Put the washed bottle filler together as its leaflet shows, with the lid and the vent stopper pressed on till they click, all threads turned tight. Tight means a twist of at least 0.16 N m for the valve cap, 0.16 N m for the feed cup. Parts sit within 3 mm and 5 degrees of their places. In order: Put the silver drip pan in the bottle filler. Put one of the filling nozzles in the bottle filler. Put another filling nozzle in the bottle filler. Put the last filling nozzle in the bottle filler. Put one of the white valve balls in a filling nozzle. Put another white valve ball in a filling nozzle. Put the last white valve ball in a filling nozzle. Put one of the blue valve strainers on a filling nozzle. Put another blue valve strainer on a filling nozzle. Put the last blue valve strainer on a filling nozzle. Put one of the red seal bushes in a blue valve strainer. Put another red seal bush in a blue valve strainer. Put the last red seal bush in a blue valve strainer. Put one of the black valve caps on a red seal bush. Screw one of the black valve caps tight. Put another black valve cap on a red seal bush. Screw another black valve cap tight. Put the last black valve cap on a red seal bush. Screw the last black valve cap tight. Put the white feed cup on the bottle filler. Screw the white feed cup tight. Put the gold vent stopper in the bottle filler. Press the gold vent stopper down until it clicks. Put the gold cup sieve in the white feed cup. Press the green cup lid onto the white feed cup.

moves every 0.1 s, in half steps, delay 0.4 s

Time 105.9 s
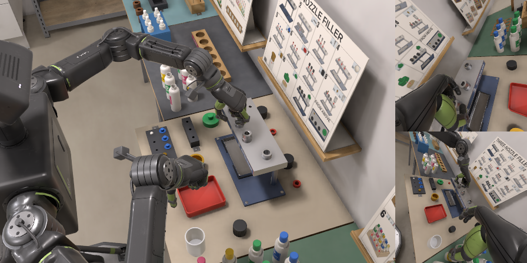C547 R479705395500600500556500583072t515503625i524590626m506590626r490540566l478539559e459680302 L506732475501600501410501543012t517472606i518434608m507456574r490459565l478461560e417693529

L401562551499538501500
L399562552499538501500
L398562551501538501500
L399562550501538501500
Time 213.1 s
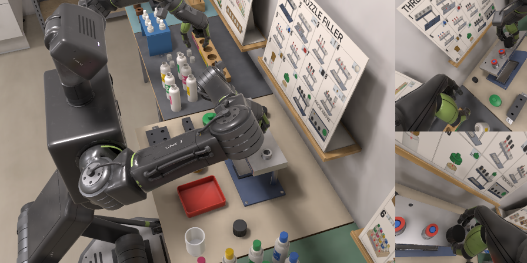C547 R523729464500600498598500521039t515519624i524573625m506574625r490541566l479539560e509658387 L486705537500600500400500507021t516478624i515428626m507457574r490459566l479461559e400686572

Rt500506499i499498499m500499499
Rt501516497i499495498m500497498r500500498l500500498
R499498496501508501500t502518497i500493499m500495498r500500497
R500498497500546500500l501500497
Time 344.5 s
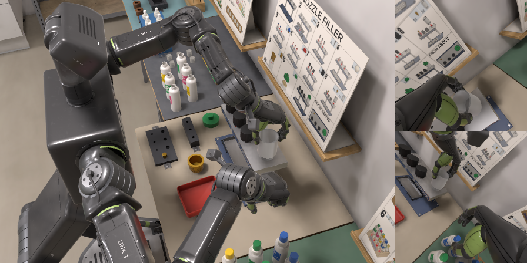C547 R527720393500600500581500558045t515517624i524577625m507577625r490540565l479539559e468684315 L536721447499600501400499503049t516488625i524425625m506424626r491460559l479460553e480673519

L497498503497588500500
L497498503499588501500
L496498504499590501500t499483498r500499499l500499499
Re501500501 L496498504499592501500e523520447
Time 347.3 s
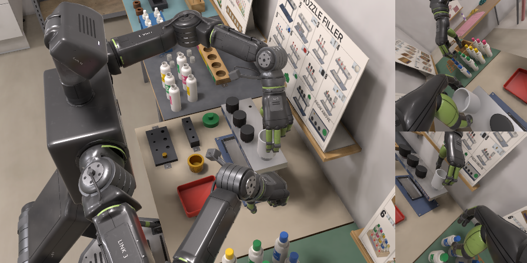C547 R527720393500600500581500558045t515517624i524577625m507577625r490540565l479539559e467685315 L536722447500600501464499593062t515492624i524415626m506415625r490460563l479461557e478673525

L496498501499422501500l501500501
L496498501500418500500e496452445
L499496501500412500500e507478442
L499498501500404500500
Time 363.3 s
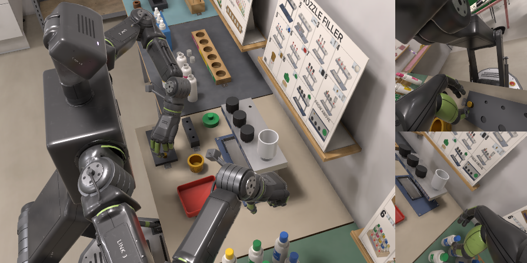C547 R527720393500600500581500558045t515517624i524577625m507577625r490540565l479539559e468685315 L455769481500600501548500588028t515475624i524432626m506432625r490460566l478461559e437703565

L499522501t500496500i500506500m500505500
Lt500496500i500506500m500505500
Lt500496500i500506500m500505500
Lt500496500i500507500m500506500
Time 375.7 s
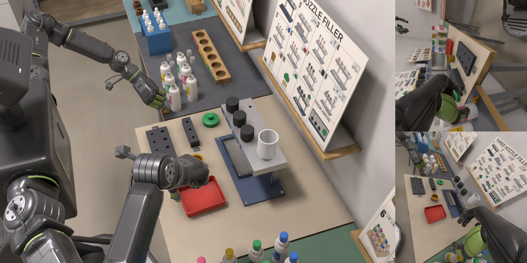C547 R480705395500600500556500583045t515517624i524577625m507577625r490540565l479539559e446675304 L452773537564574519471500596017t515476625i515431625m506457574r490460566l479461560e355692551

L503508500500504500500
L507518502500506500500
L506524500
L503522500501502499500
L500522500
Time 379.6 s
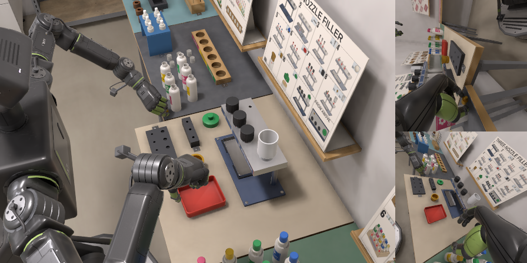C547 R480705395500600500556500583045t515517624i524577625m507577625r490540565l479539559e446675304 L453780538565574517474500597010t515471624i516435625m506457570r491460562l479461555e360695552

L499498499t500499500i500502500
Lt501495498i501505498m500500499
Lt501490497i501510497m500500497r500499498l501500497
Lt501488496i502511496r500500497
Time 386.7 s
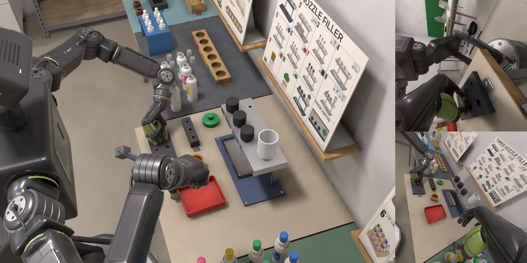C547 R480705395500600500556500583045t515517624i524577625m507577625r490540565l479539559e446675304 L450778498534575443586500551011t515471625i515435625m507455563r490457556l478459551e391707548

L495478488506448497500l500500504
L495486486509438498500m500500502l500500502
L497488484510434499500r500500501l500500501
L499492484507434502500
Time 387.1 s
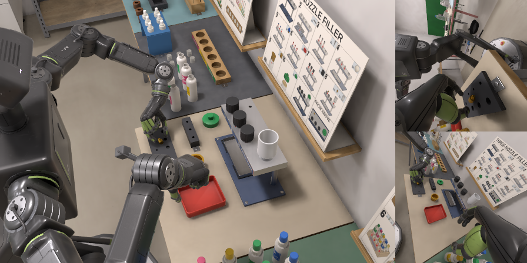C547 R480705395500600500556500583045t515517624i524577625m507577625r490540565l479539559e446675304 L451770497541575448580499560016t515475624i516431625m506457572r490460563l479461557e385704550

L502494487505434503500
L505496490503438503500
L506494492501444501500
L506496495500450503500
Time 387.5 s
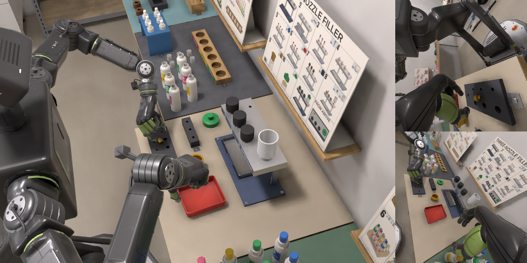C547 R480705395500600500556500583045t515517624i524577625m507577625r490540565l479539559e446675304 L451768496559577477543494590016t515475624i516431625m506457574r490460566l479461559e371699552

L506496495497454503500
L504498496496458501500
L503500497497460500500
L503500497497460500500
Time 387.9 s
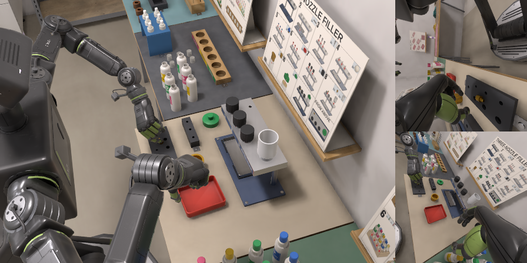C547 R480705395500600500556500583045t515517624i524577625m507577625r490540565l479539559e446675304 L453767495561579504503492600016t515475624i516431625m506457574r490460566l479461559e367697552

L504500496497462497500e495526497
L506500497497460497500
L503502495499452496500e502552490
L503502492503442492500
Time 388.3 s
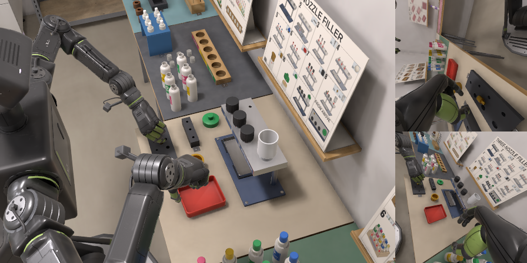C547 R480705395500600500556500583045t515517624i524577625m507577625r490540565l479539559e446675304 L453768495558580518477495597016t515475624i516431625m506457574r490460566l479461559e366698552

L502504490503434489500
L503500492505432488500
L500502492508432491500
L500504492509432492500
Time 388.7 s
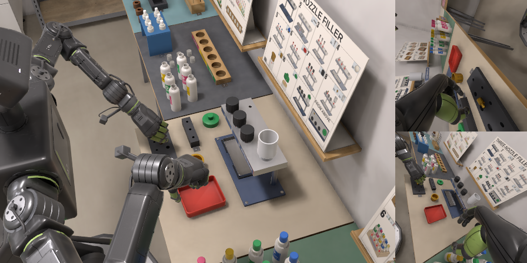C547 R480705395500600500556500583045t515517624i524577625m507577625r490540565l479539559e446675304 L454768495551579535446497584016t515475624i516431625m506457574r490460566l479461559e367709550

L499504493509432495500
L499502496509434498500
L500500497508440500500
L499500499507448502500
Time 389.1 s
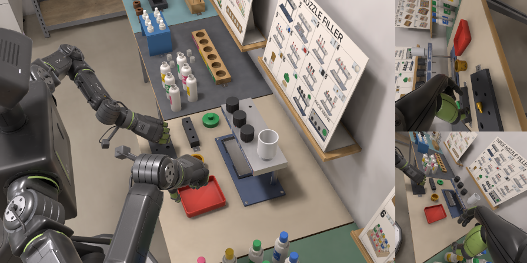C547 R480705395500600500556500583045t515517624i524577625m507577625r490540565l479539559e446675304 L454769494533574558413501549016t515475625i516431625m506457574r490460566l479461559e377731540

L503496500506452500500e514570404
L507494505503446500500e476600347
L499500511500438503500e471596317
L495508515500440503500e489560344
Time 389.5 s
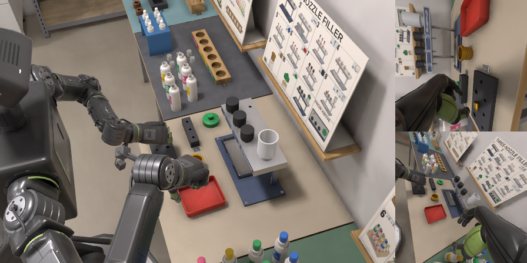C547 R480705395500600500556500583045t515517624i524577625m507577625r490540565l479539559e446675304 L453769493504571570400501504016t515475625i516431625m506457574r490460566l479461559e389747524

L498512513501452501500e505526391
L500508508501474501500e507508442
L501502504e504502480
hold
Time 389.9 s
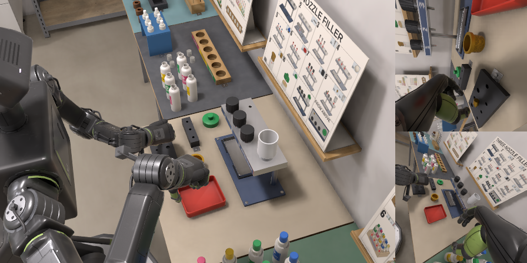C547 R480705395500600500556500583045t515517624i524577625m507577625r490540565l479539559e446675304 L452769495474571565407500463016t515475625i516431625m506457574r490460566l479461559e385765491

hold
L497510500500510500500
L493522501500518500500
L493524501500516500500
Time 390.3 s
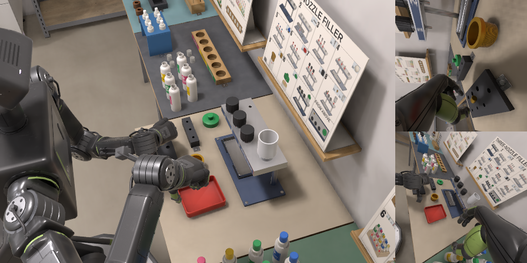C547 R480705395500600500556500583045t515517624i524577625m507577625r490540565l479539559e446675304 L452771496463571560415500448016t515475625i516431625m506457574r490460566l479461559e386766484

L496522501
L499522501
L499518501
L499510501
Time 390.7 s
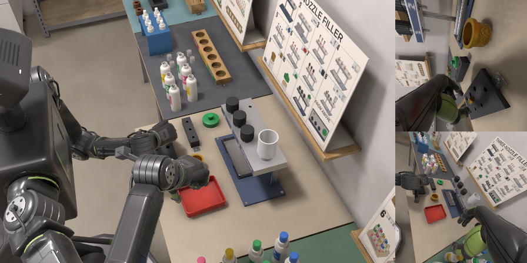C547 R480705395500600500556500583045t515517624i524577625m507577625r490540565l479539559e446675304 L451774496468571563411500455016t515475625i516431625m506457574r490460566l479461559e381766486

hold
hold
L499498501
hold
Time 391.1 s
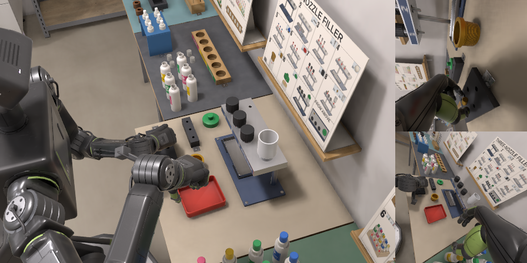C547 R480705395500600500556500583045t515517624i524577625m507577625r490540565l479539559e446675304 L451778496469571564410500456016t515475625i516431625m506457574r490460566l479461559e379767486

hold
L500498503
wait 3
Lt500495500i500504500
hold
Lt500495500i500504500
Lt500495500i500504500
Lt500496500i500504500
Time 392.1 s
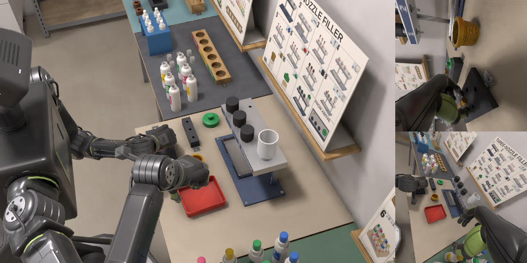C547 R480705395500600500556500583045t515517624i524577625m507577625r490540565l479539559e446675304 L451778496469571564410500456013t515473625i516433625m506457574r490460566l479461559e379767486

Lt500495500i500505500
Lt500495500i500505500
Lt500499500i500501500
Lt501493498i501507498m500500499r500500499
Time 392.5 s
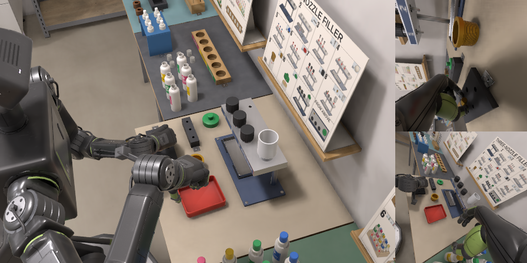C547 R480705395500600500556500583045t515517624i524577625m507577625r490540565l479539559e446675304 L451778496469571564410500456006t515468625i516437625m506457574r490460566l479461559e379767486

Lt501487495i502513495m500500497r500500497l500500497
Lt502483493i503517493l501500497
Lm500500497r500500497
Lt501482494i502516494m500500497r500500497l501499498
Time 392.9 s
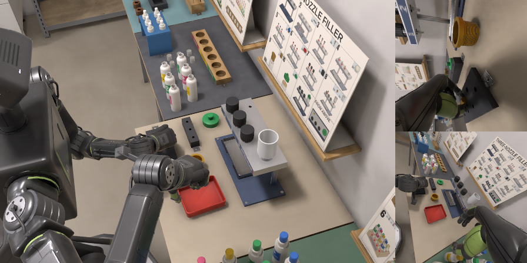C547 R480705395500600500556500583045t515517624i524577625m507577625r490540565l479539559e446675304 L451778496469571564410500456003t515466625i516439626m506457574r490460565l479461559e379767486

Lm500500497l500500498
Lm500500497r500500497l500500498
Lm500500497l500500498
Lm500500497r500499497l500499498
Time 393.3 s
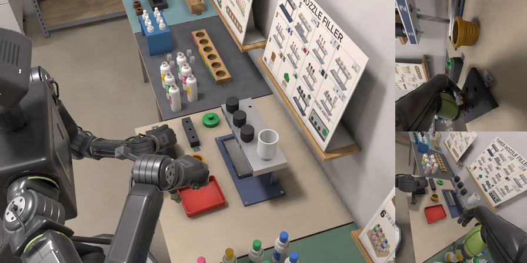C547 R480705395500600500556500583045t515517624i524577625m507577625r490540565l479539559e446675304 L451778496469571564410500456002t515465624i516440625m506457570r490460562l479461556e379767486

hold
Lt502483494m500500497l500499498
Lr499499498
hold
L499494501m500499499r499499499l500499499
L499482501
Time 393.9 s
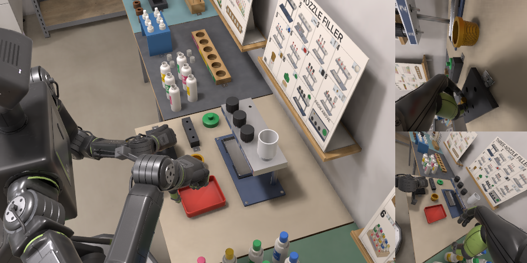C547 R480705395500600500556500583045t515517624i524577625m507577625r490540565l479539559e446675304 L451778496469571564410500456002t515465624i516440625m506456564r491459557l479459552e379767486

L500472503
L500464503499500499500
L512456508493500495500
L534448518484502491500
L552444526472504487500
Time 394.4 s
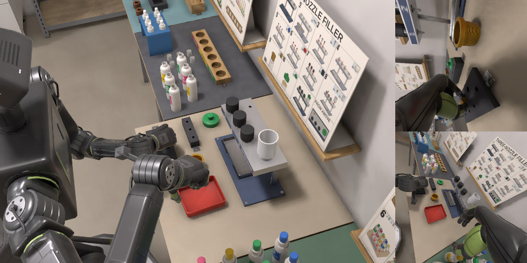C547 R480705395500600500556500583045t515517624i524577625m507577625r490540565l479539559e446675304 L451775496469571564410500456002t515465624i516440625m507455563r490458556l478458551e380766486

L563442532467506484500
L570442534466504482500e569478508
L570442534463504482500
L570442534461504481500
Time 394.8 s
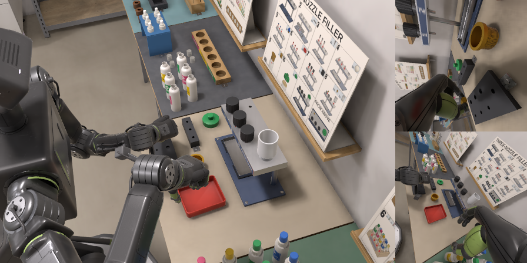C547 R480705395500600500556500583045t515517624i524577625m507577625r490540565l479539559e446675304 L457766498473577558410500457002t515465624i516440625m507455563r490458556l478458551e388765486

L571444531461504481500e570464515
L571444528461504484500e564456545
L572444530461504484500e557448564
L572448530461504484500e544446568
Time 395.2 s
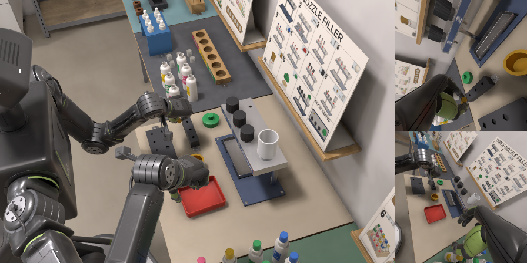C547 R480705395500600500556500583045t515517624i524577625m507577625r490540565l479539559e446675304 L472755504485592535408500460002t515465624i516440625m507455563r490458556l478458551e404760487

L575450527460504482500e536444564
L578454524458504484500e535444552
L580460520458504484500e532448539
L581466513456502483500e534454518
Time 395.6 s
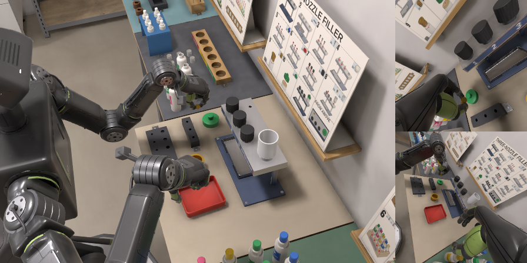C547 R480705395500600500556500583045t515517624i524577625m507577625r490540565l479539559e446675304 L489743509497600507407500463002t515465624i516440625m507455563r490458556l478458551e417749499

L582472502453504483500e534458508
L576484486451504482500e525468504
L567494473451504482500e514480501
L553506466456502483500e506492497
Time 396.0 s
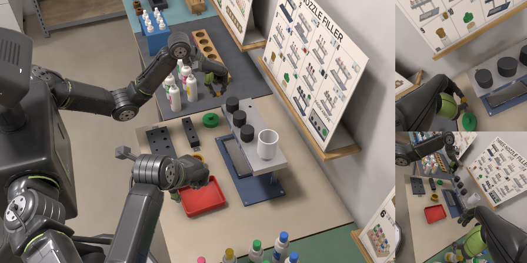C547 R480705395500600500556500583045t515517624i524577625m507577625r490540565l479539559e446675304 L507734512508597476406500467002t515465624i516440625m507455563r490458556l478458551e425737507

L534520467465502488500e497506497
L518524476478500493500e493510498
L506516489
hold
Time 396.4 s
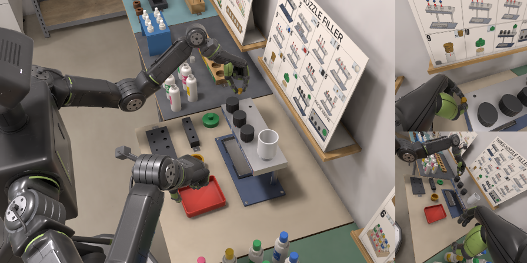C547 R480705395500600500556500583045t515517624i524577625m507577625r490540565l479539559e446675304 L523730506517581443404500471002t515465624i516440625m507455563r490458556l478458551e429731507

L497500500500500500500
hold
L497500497
L500506492503500500500
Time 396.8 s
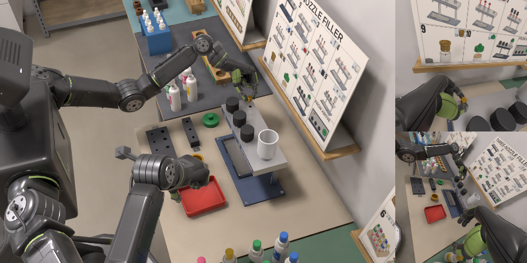C547 R480705395500600500556500583045t515517624i524577625m507577625r490540565l479539559e446675304 L527733502520571433404500471002t515465624i516440625m507455563r490458556l478458551e428732507

L502510490504500499500
L499508493
L497506497
L497506500
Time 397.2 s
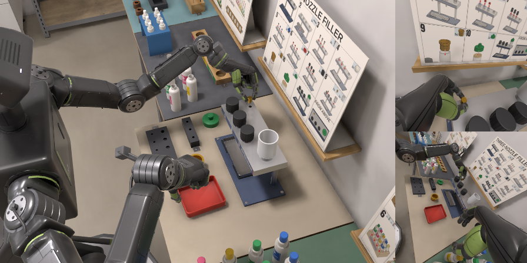C547 R480705395500600500556500583045t515517624i524577625m507577625r490540565l479539559e446675304 L527734501520572433404500471002t515465624i516440625m507455563r490458556l478458551e428733507

L499504501
L499504501
L499502501
L496504501
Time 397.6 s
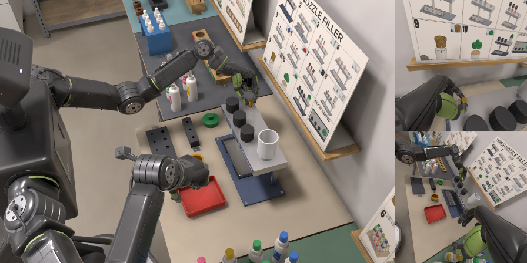C547 R480705395500600500556500583045t515517624i524577625m507577625r490540565l479539559e446675304 L528736500520572434404501471002t515465624i516440625m507455563r490458556l478458551e428734506

hold
hold
hold
L499498501
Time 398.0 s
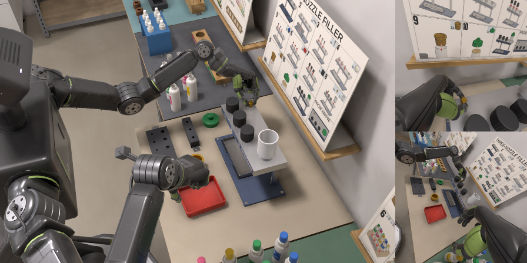C547 R480705395500600500556500583045t515517624i524577625m507577625r490540565l479539559e446675304 L528737500520572434404501471002t515465624i516440625m507455563r490458556l478458551e427734506

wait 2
L497500500
L497502500
L499502501
L499500501
hold
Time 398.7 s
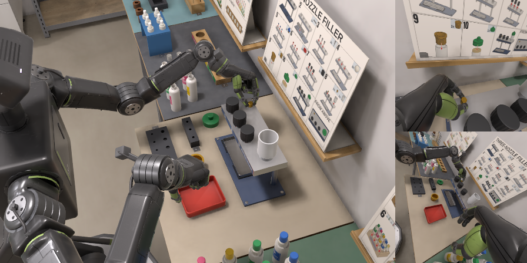C547 R480705395500600500556500583045t515517624i524577625m507577625r490540565l479539559e446675304 L528737500520572434404501471002t515465624i516440625m507455563r490458556l478458551e427734506

hold
Lt501491498i501508498
Lt499500500i500501500
L497498500t500502500i500498500
L497498500t500504500i500496500
Lt500504500i500496500
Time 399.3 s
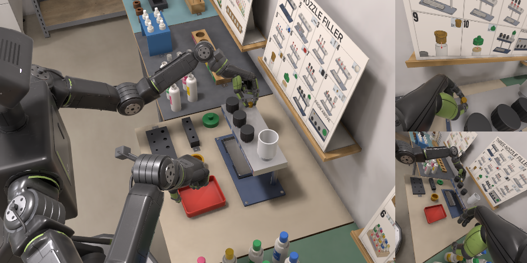C547 R480705395500600500556500583045t515517624i524577625m507577625r490540565l479539559e446675304 L528738500520572434404501471003t515465624i516440625m507455563r490458556l478458551e427734506

hold
Lt500503500i500500499
Li500501500
hold
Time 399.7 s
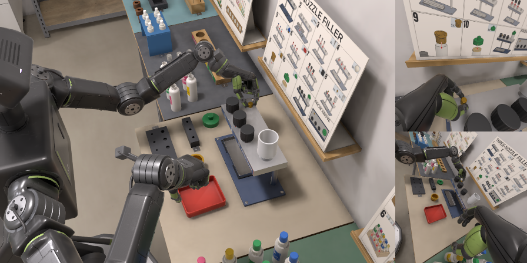C547 R480705395500600500556500583045t515517624i524577625m507577625r490540565l479539559e446675304 L528738500520572434404501471007t515468624i516437625m507455563r490458556l478458551e427734506

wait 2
L499496501
L499484501
L497464500t500501500m500500502r500501502l500501501
L496454498508492503500i500499500m500500504r500501504l500502504
L496456496522476510500m500501504l501503504
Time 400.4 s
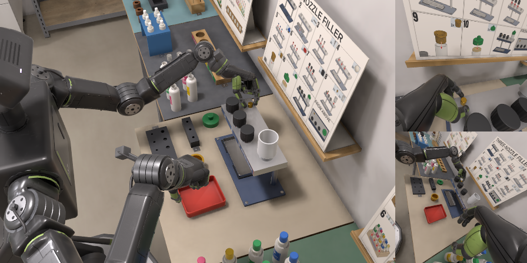C547 R480705395500600500556500583045t515517624i524577625m507577625r490540565l479539559e446675304 L528738500520572434404501471011t515472624i515436625m507455563r490458556l478458551e427734506

L496460493533464516500m500501507r500501506l501501505e511482506
L498468489539458519500i500499500e518472508
L498476491537456523500m500500505r500500504l500500503e528460499
L500478492534456526500r500500502e537440496
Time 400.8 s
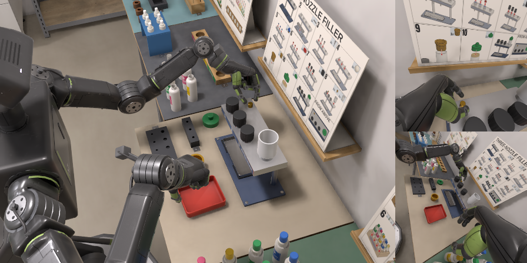C547 R480705395500600500556500583045t515517624i524577625m507577625r490540565l479539559e446675304 L528731500522576438406500467012t515472624i516435625m507456566r490459559l478460553e429732506

L502480493531456529500m500500502r500500502l500500502e543422497
L502482496531456531500e549416477
L501484499526458533500l501500501
L500486497521464530500
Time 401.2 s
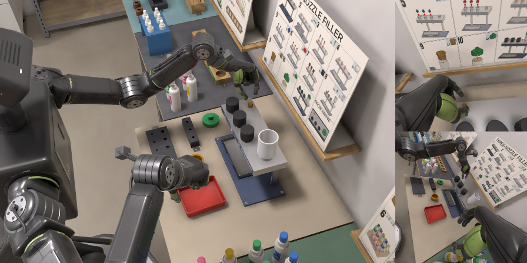C547 R480705395500600500556500583045t515517624i524577625m507577625r490540565l479539559e446675304 L528726499523592468421499439012t515472624i516434626m507457572r490460564l478461558e434724507

L500490497514476522500
hold
L496498501501498501500
hold
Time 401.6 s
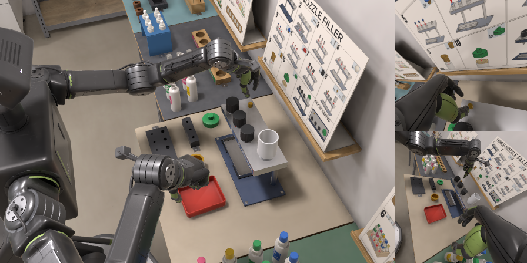C547 R480705395500600500556500583045t515517624i524577625m507577625r490540565l479539559e446675304 L528723499507600494445499417012t515472624i516433626m507457574r490460566l479461559e444707499

L497498503
L499498501500500500500
hold
L497498500t500505501i500494501m499500505
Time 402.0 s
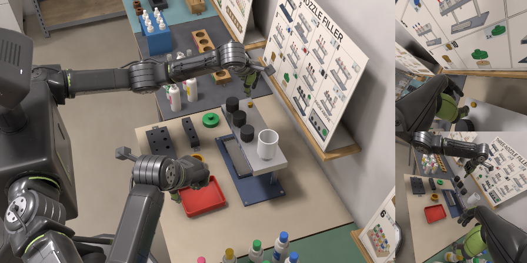C547 R480705395500600500556500583045t515517624i524577625m507577625r490540565l479539559e446675304 L528722499500600499451499413012t515472624i516433626m507457574r490460566l479461559e446704496

Lt499516502i501484502m498495523
Lt500529501i505470501m497472544
Lt500532498i505470498m501448543
Lt500524496i505481497m501449525
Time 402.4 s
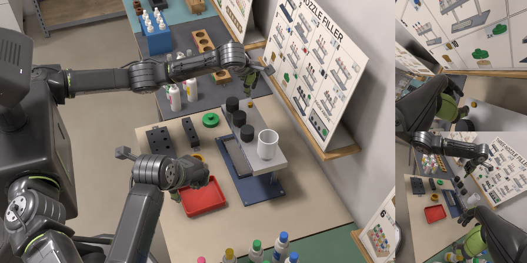C547 R480705395500600500556500583045t515517624i524577625m507577625r490540565l479539559e446675304 L528722499500600499451499413012t515472624i516433626m507457574r490460566l479461559e446704496

Li504491497m501464506
Lm501483500
hold
hold
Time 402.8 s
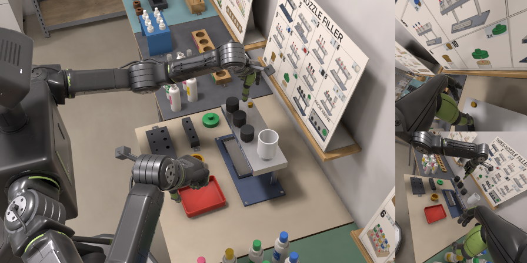C547 R480705395500600500556500583045t515517624i524577625m507577625r490540565l479539559e446675304 L528722499500600499451499413080t515504625i520400626m505419624r490460566l479461559e446704496

Lt500489502i500502500m500505500
hold
Lm500505500
Lt500495500i501497498m500505500
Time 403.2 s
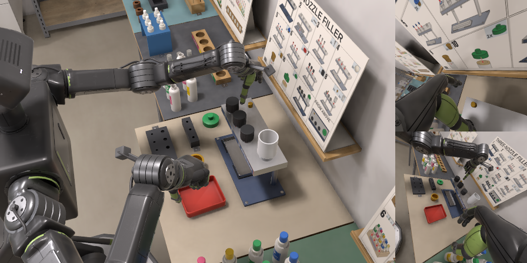C547 R480705395500600500556500583045t515517624i524577625m507577625r490540565l479539559e446675304 L528722499500600499451499413096t515512623i523399626m506394625r490460566l479461559e446704496

Lt500496500i501496498m500505500
Lt500496500i501496498m500505500
Lt500495500i500492498m500505500
Lm500505500
